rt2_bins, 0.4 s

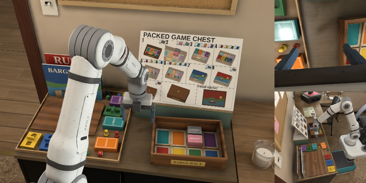R 512 -146 101, -1 0 -100, 2 -100 0, 106. Base. Camera -395 -282 1007, 76 12 -64, 15 -99 0

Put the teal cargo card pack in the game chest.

0 148 194 121 127 128 125 10 128 128 128
